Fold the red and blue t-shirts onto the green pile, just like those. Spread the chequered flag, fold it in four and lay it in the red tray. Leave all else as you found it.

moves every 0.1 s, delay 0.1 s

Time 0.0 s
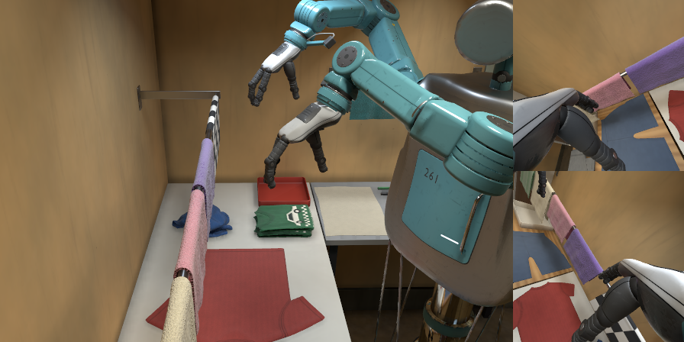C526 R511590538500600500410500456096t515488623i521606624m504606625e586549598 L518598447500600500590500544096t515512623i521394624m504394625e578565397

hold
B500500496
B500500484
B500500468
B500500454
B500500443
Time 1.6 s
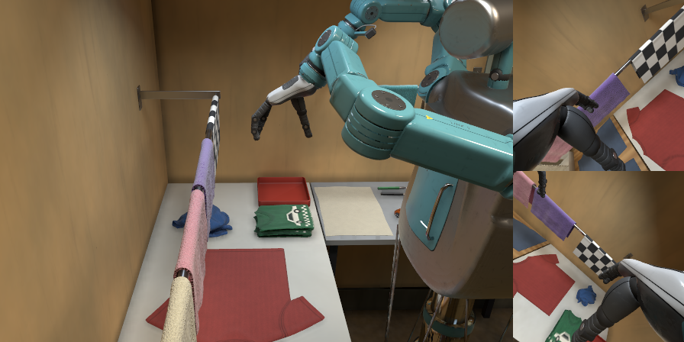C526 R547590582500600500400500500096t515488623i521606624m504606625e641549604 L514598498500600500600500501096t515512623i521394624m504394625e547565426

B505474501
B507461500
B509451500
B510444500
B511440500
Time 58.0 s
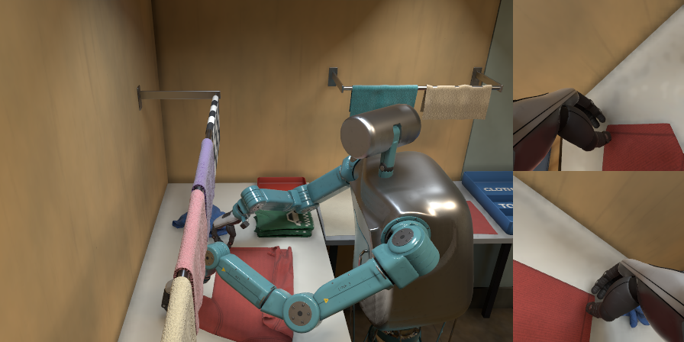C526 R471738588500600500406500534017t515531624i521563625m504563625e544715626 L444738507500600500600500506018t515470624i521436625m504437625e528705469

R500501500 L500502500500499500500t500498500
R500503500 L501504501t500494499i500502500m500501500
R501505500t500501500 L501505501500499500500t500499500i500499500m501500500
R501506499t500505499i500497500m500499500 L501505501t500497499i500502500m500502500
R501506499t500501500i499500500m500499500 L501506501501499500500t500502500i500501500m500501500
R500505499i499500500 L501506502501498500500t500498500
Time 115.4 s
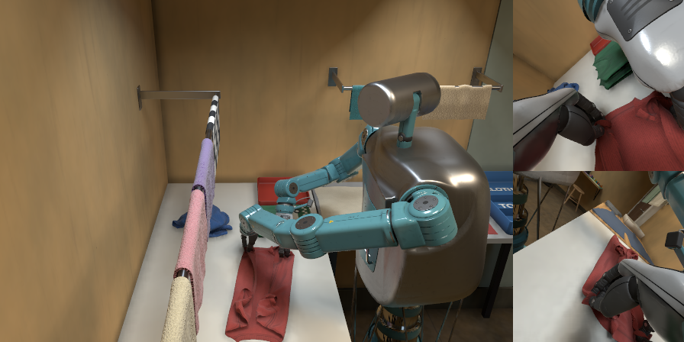C526 R524742580500600499482499402000t516542622i521557624m504557624e582695648 L493741584500600500524500403000t510455621i522448625m503443625e535672503

R500495498 L499494498500502500500
R500490497 L499491497500502500500
R500486496501501500500i499493497m500497499 L499488496501502500500
R500485494 L500486494501502500500
R499485493501501500500 L500486492502502500500
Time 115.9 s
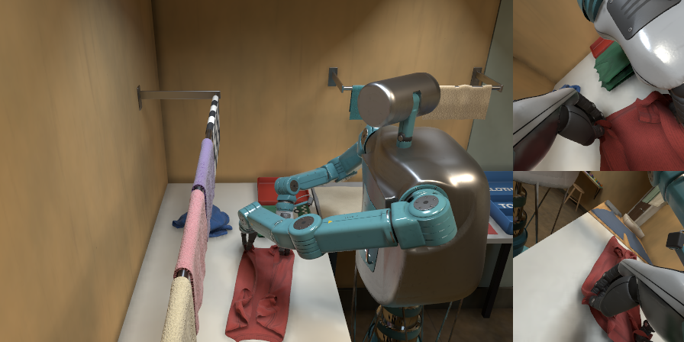C526 R525738579500600501482501402000t516543622i521557624m504556624e580694648 L493738582500600500522500402000t510455621i522448625m503443625e533671500

R499485492501502500500t501509497 L499486491502501500500
R499485491502502499500 L499486490502501500500
R499486490 L499486489502501500500
R499487489501501499500i500492498 L499487487502501500500
R499487488501502500500m500497500 L499487487502501500500
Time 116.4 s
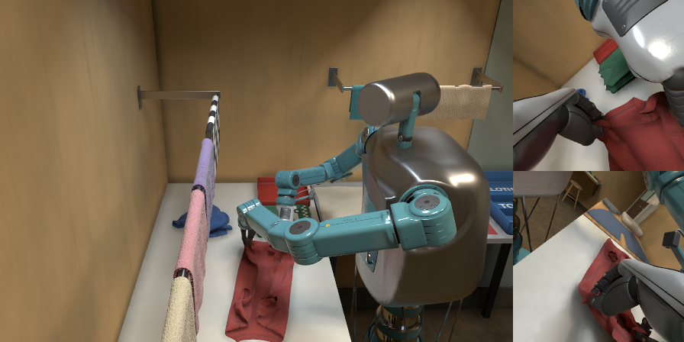C526 R524731575501600503479503402000t516543622i521558624m504556624e576694646 L493730578499600504519504402000t510455621i522448625m503443625e529668491

R499489489502502500500 L499489488502501500500
R499491490t501510496i499492497 L499491489
R499494493i499491497m500497499 L499494491501501500500
R500496495 L500495494
R500498497
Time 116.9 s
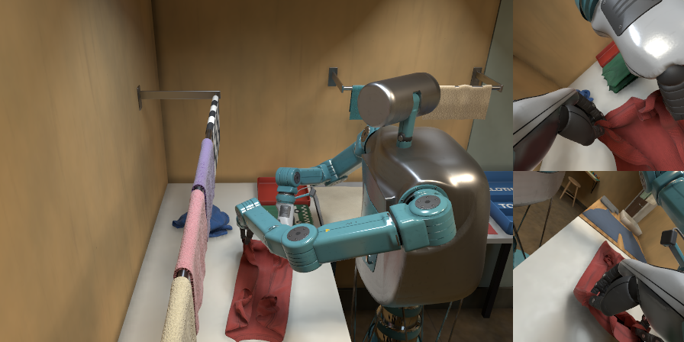C526 R524725570501600505477505403000t516543623i521557625m504554624e571696642 L492725572499600506518507402000t510455621i522448625m503443625e527667482

L500499499
hold
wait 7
R500498498501501500500 L499498498
R500496495 L498496495501500500500e498495494
R501493492 L496493491502499500500
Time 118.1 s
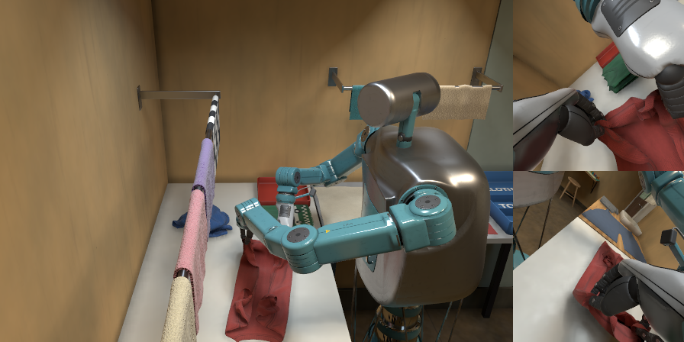C526 R524725569501600506477506403000t516543623i521557625m504554624e570696642 L492724571499600507518507402000t510455621i522448625m503443625e527666481

R501491489501501500500 L495491488
R501488485 L495488485502499500500
R501487482501502499500 L494486481503499501500
R500487480501502499500 L494485478503498501500
R500487478501502500500 L495486477503498501500
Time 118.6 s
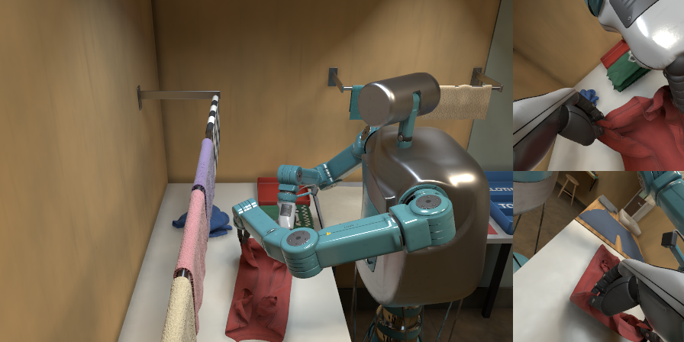C526 R524720562502600507475507404000t516543623i521557625m504554624e564697636 L489719564498599510519511402000t510455621i522448625m503443625e526664473

R500488477502502500500 L496488476503499500500
R500488477 L496489476503499500500
R499489475502501499500 L497489475503498500500
R498490474502502499500 L498489474503498500500
R497491473502502500500 L498490473503499501500e506495474
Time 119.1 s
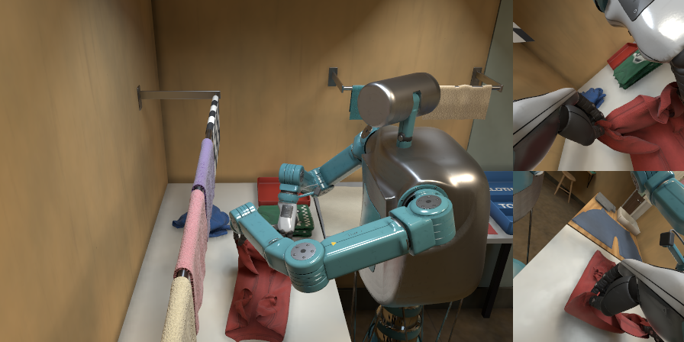C526 R524713550503599510472510405000t516543623i521556625m504554624e555697625 L487712552496599516522516404000t510455621i522448625m503443625e528663459

R497492473502501500500 L498492473502499501500
R498495474502501499500 L498495474503499500500
R498498475503501499500 L498499474503500500500
R497501474503500499500e487494477 L497503474504502501500
R498505474503499499500e486490482 L497506474504504501500
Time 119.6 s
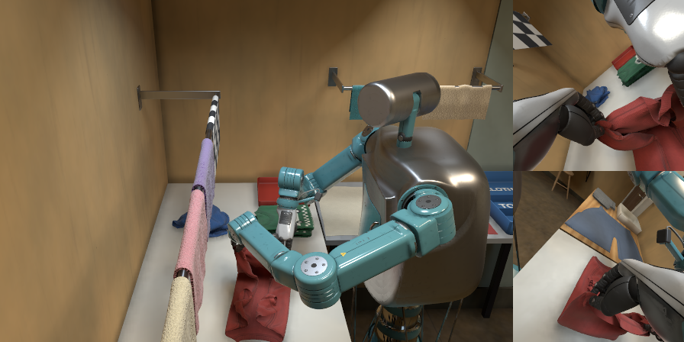C526 R522710535505599515470516406000t516543623i521556625m504554624e545695608 L486708537495598522523522405000t510455621i522448625m503443625e533663444

R498509475503499499500e486488485 L498510474504504500500
R498511476503499500500e487488485 L498512475504504500500
R498514476503499500500e491492483 L498514475504504501500
R498515476503499499500 L497516475504504501500
R498515477503499499500 L497517476504504501500
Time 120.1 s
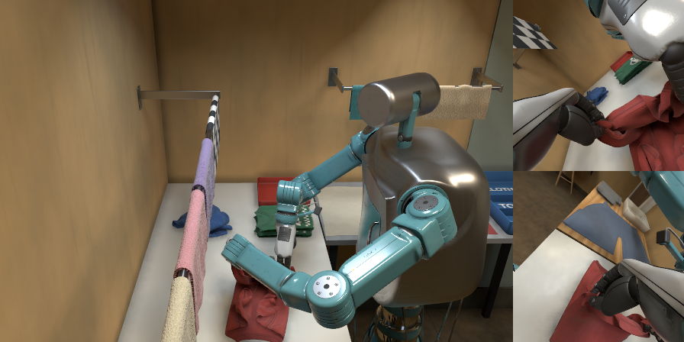C526 R521716523506597521472522407000t516543623i521556625m504554624e539690598 L484714524495595529516530406000t510455621i522448625m503443625e540670437

R498515477503499499500 L498517476504504501500
R498515478503499499500 L498516477504504500500
R498515479502499500500 L498516478503504500500m502512494
R498516480502498500500e498494481 L498517479503503500500
R498517480503498499500e495489482 L498518479504503501500
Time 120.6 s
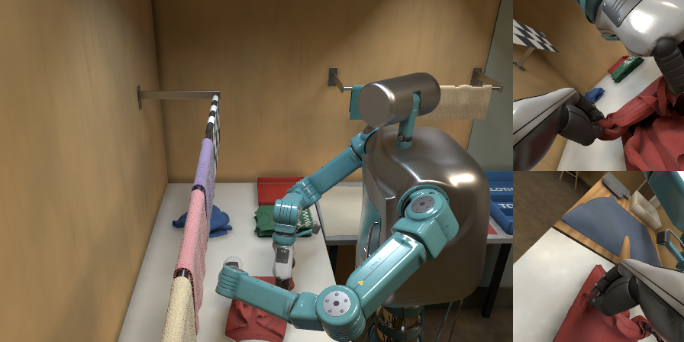C526 R520723512507596527474528408000t516543623i521556625m504554624e539689588 L483722513497593536510536407000t510455621i522448625m503443625e543676436

R498517481503499499500e494487482 L498518480504503501500
R499517482503499500500e495488483 L498518482503502500500
R499515485502499500500e495488485 L498516485503502500500
R499512488501499500500e496489488 L499514487
R499509492501500500500e497491492 L499510491501501500500
